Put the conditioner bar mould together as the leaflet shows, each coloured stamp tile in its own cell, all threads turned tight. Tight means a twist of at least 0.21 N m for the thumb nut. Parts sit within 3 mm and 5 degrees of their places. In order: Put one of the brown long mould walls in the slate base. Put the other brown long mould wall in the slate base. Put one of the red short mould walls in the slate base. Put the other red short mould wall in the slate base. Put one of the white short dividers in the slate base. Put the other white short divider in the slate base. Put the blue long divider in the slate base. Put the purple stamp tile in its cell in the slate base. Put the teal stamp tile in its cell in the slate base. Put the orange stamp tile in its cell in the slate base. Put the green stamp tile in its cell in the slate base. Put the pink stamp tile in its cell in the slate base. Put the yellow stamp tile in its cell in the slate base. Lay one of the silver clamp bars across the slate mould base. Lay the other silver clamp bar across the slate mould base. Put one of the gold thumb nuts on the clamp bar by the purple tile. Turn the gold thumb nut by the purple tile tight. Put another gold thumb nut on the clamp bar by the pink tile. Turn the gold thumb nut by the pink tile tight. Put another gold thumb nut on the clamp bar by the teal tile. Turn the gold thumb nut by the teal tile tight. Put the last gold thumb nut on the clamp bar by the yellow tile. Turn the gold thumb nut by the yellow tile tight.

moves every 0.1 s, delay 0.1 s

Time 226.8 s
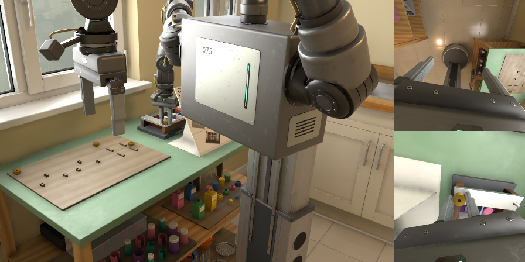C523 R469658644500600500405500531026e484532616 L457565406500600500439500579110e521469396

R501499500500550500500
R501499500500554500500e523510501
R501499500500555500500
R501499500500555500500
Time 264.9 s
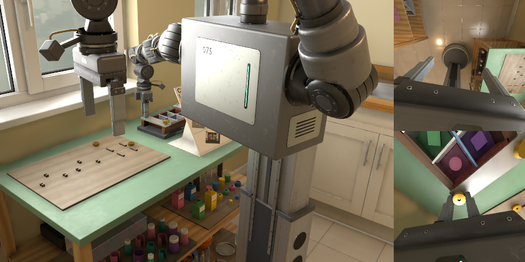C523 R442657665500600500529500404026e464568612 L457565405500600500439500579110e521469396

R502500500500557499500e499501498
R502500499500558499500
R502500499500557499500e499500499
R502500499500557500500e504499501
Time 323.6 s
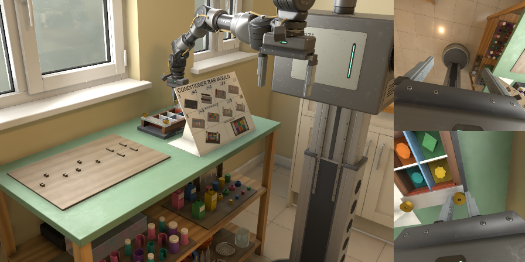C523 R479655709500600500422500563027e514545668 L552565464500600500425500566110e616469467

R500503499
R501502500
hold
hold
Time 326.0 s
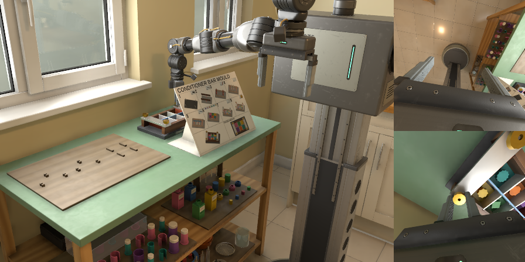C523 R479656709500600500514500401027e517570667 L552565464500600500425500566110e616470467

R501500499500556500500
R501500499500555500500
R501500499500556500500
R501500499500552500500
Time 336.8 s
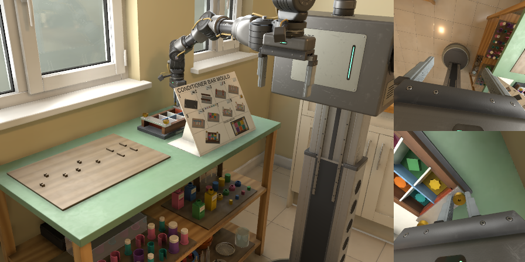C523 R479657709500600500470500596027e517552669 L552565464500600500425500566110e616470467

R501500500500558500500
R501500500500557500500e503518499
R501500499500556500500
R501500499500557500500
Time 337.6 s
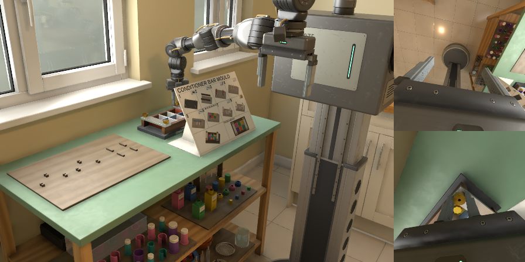C523 R479657709500600500599500512027e519564669 L552565464500600500425500566110e616469467

R500500499500557500500
R500500499500556500500
R500500499500557500500
R500500499500557501500
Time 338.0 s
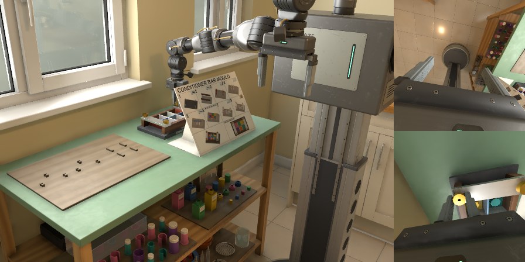C523 R479657709500600500573500432027e517568667 L552565464500600500425500566110e616469467

R500500499500557501500
R500500500499557500500
R500500500499557500500
R500500499500557500500e505504501
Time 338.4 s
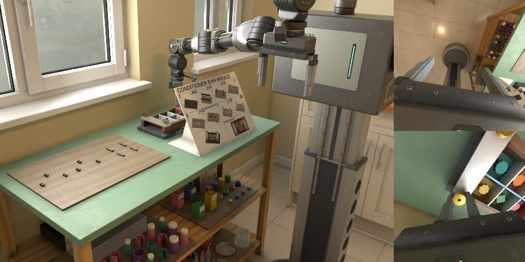C523 R479657709500600499494499400027e515570665 L552565464500600500425500566110e616469467

R500500499500557500500
R500500500500557501500
R500500500500553501500
R500500500500532500500
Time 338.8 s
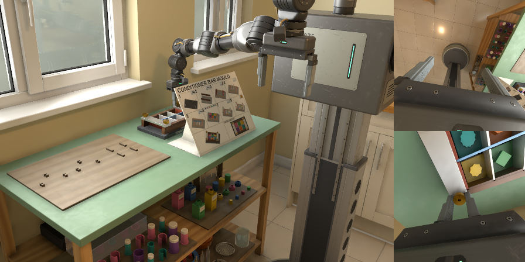C523 R479657709500600500420500439027e517572666 L552565464500600500425500566110e616469467

R500500500500512500500
hold
hold
R501500500500499500510
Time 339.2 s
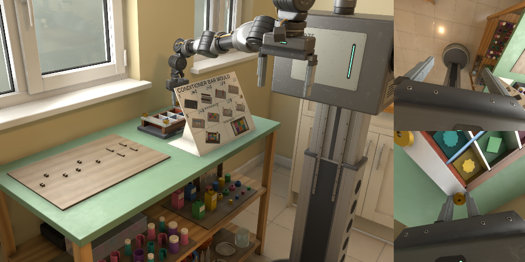C523 R479657709500600500410500457026e517572666 L552565464500600500425500566110e616469467

R500500500500499500509
hold
hold
R500499500500496500500
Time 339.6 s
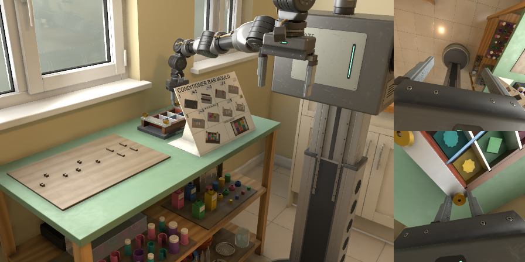C523 R479657709500600500410500456035e516572666 L552565464500600500425500566110e616469467

R500499500500476500500
R500499500500454500500
R500500500500444500500
R500500500500442501500
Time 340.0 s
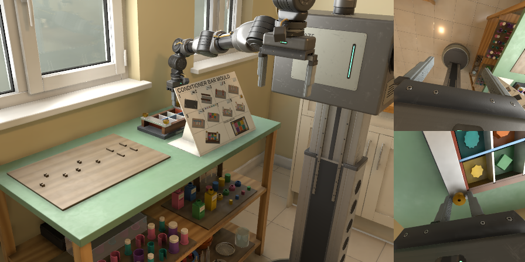C523 R479657709500600500440500420035e515571665 L552565464500600500425500566110e616469467

R500499500500443501500
R501499500500443500500
R501499500500443500500
R500500500500443500500
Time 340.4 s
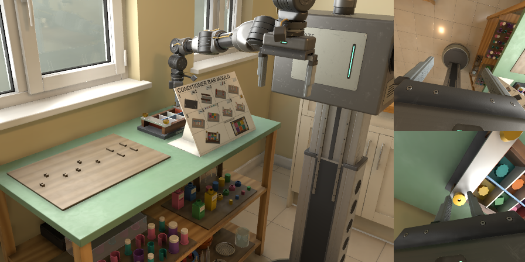C523 R479657709500600499523499403035e515570665 L552565464500600500425500566110e616469467

R500500500501443500500
R500499500500443500500
R501500500500443500500
R499499500500443501500
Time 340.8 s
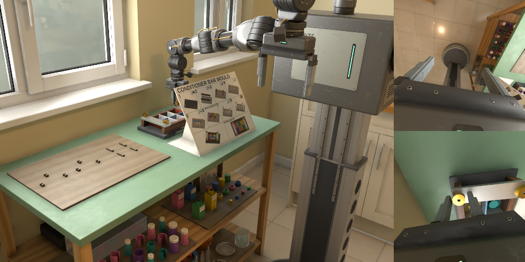C523 R479657709500600500589500455035e516569666 L552565464500600500425500566110e616469467

R501500500500443501500
R500500500500444500500
R500500500500443500500
R499499500500443501500
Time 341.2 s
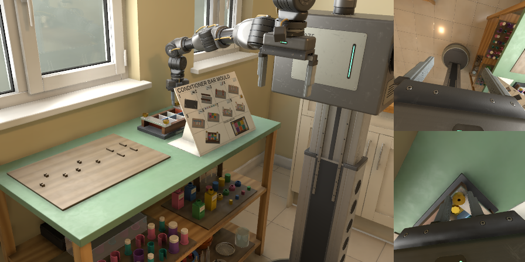C523 R479657709500600500592500539035e518565668 L552565464500600500425500566110e616469467

R500499500500443501500
R501499500500444500500
R501500500500444500500
R500500500500444501500
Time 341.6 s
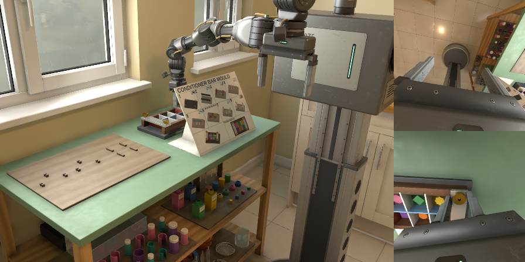C523 R479657709500600500528500596035e519559670 L552565464500600500425500566110e616469467

R500500500500443501500
R500499500500443501500
R499499500500444500500
R500500500500447500484e494493498
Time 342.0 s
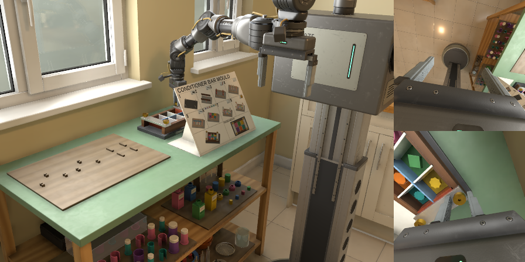C523 R479657709500600499445500584035e517552669 L552565464500600500425500566110e616469467

R500500500500467501500
R500499500500489501500
R501499500
R501499500500504500500
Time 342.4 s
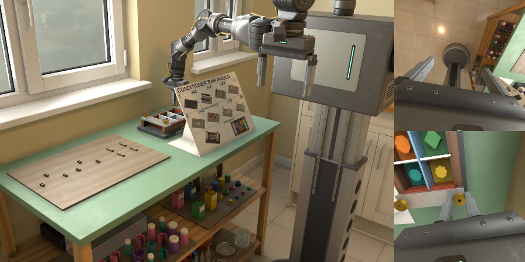C523 R479657709500600499417500555026e516550669 L552565464500600500425500566110e616470468

R501499500500524500492
R501499500500546500500
R501499500500556500500
R501499500500558500500
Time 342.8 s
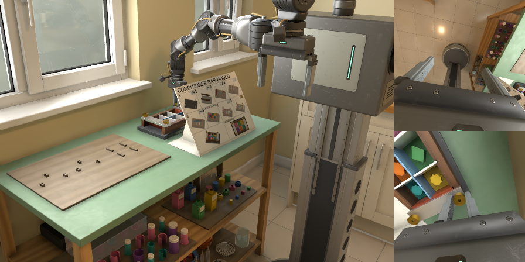C523 R479657709500600500451500587026e517551669 L552565464500600500425500566110e616470468

R501499500500557500500e505517501
R501499500500557500500
R501499500500557500500
R501499499500557500500
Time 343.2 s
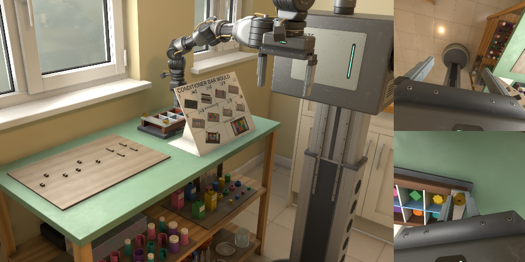C523 R479657709500600500535500594026e519558670 L552565464500600500425500566110e616469467

R501499499500557500500
R501499499499557500500
R501499499499557500500
R501499499500557500500
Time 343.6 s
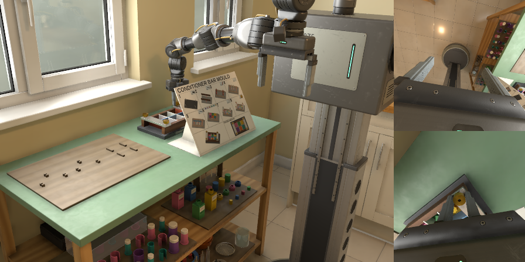C523 R479657709500600500594500533026e519563669 L552565464500600500425500566110e616469467

R501499499500556500500
R500499499500557500500
R500499499500557500500
R500499499500557500500
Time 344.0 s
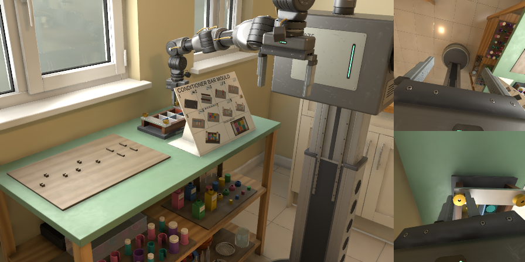C523 R479657709500600500586500449026e518568667 L552565464500600500425500566110e616469467

R500499499500557500500
R500499499500557500500
R500499499500557500500
R500499499500557500500
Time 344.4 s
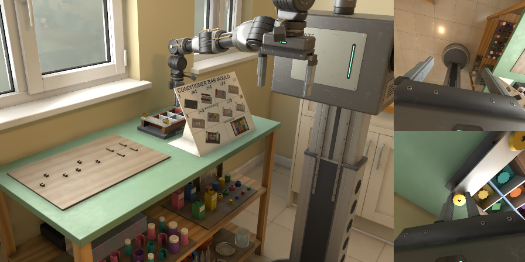C523 R479657709500600500516500401026e516570666 L552565464500600500425500566110e616469467

R500499500500557501500
R500499500500557501500
R500499500500556500500
R500500500500553500500
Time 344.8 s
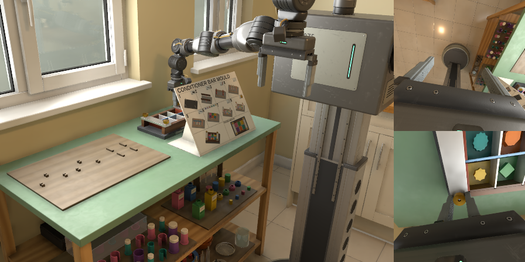C523 R479657709500600500435500424026e516571666 L552565464500600500425500566110e616469467

R500499500500533500500
hold
hold
hold
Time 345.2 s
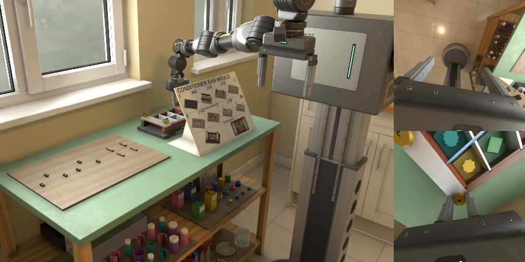C523 R479657709500600500410500456026e516572665 L552565464500600500425500566110e616469467

R500499500500500500510
R500499500500500500509
hold
hold
R501500500500487500500
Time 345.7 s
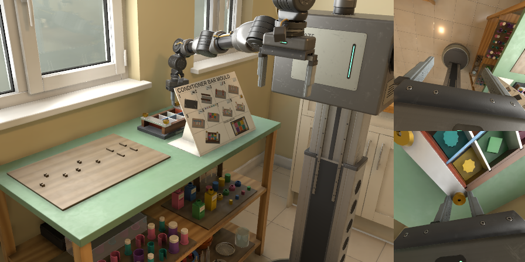C523 R479657709500600500410500456036e515571665 L552565464500600500425500566110e616469467

R501500500500463501500
R500500499500447501500
R501500500500443500500
R501500500500442500500
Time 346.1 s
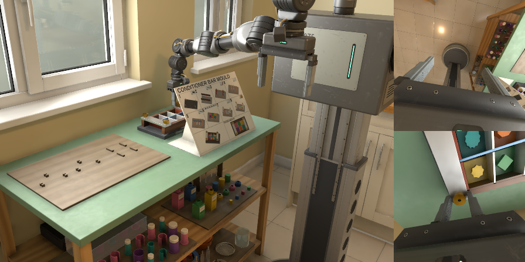C523 R479657709500600500440500420035e516572666 L552565464500600500425500566110e616469467

R499499500500442500500
R500499500500441500500
R500499500500442500500
R501500500500442500500
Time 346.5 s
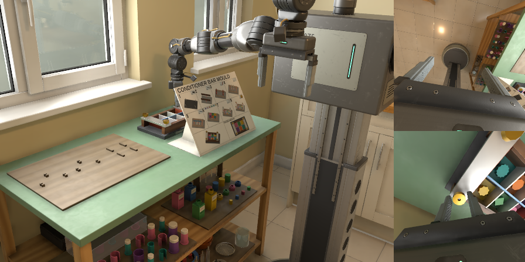C523 R478657709500600499524500403035e514570665 L552565464500600500425500566110e616469467

R500500500500442501500
R501500500500443501500
R501500500501442500500
R500499500501442500500
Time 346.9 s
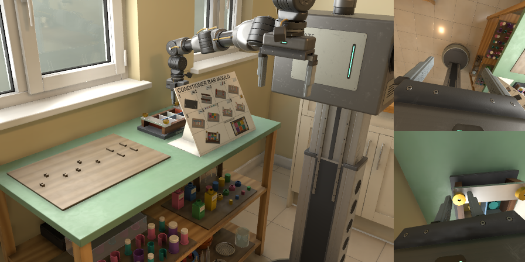C523 R479657709500600499591500457035e517568667 L552565464500600500425500566110e616469467

R500499500500442500500
R500500500500442500500e501492502
R500500500500442500500
R500500500500443501500
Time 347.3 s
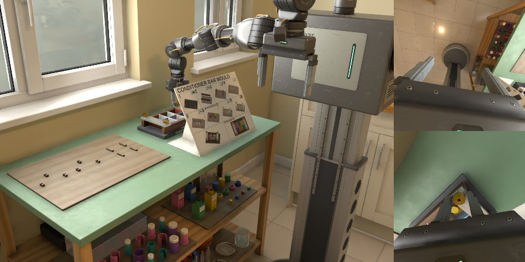C523 R479657709500600500590500544035e519564669 L552565464500600500425500566110e616469467

R500499500500442501500
R500499500500442500500
R500499499500442500500
R500500500500442500500e498489499
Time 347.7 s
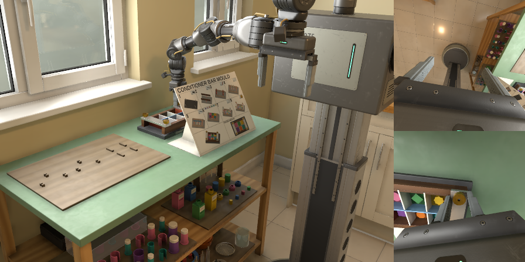C523 R479657709500600500523500597035e519558670 L552565464500600500425500566110e616469467

R500500500500443500500
R500500500500443501500
R501499500500443501500
R501499500500443500500e495493499
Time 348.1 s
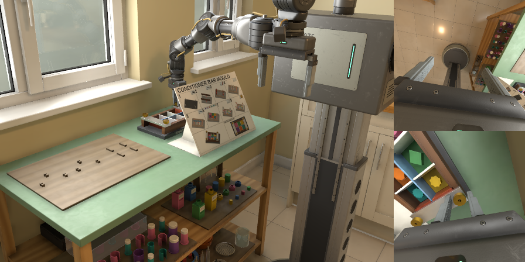C523 R479657709500600500439500579035e517552669 L552565464500600500425500566110e616469467

R500500500500442500500
R499500500500456500485
R500500500500479500500
hold
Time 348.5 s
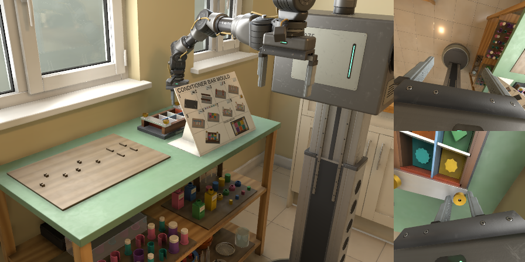C523 R479657709500600500401500511035e515549668 L552565464500600500425500566110e616469467

hold
R500499500500514500500
R500499500500537500492e508511503
R500500500500553500500
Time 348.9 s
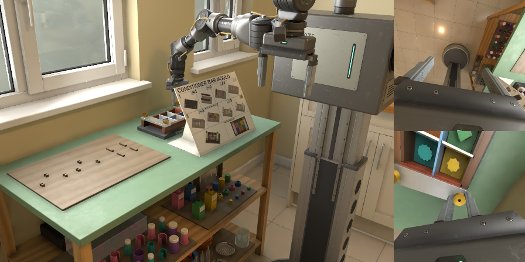C523 R479657709500600500401500514026e515550668 L552565464500600500425500566110e616469467

R500500500500558500500
R501500500500558500500
R501500500500557500500
R501500500500558500500
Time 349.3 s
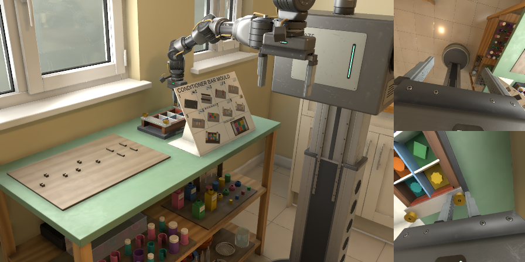C523 R479657709500600500444500583026e518556670 L552565464500600500425500566110e616469467

R501500500500558500500e502516498
R501500500500558500500
R501500500500558500500
R501500499500557500500
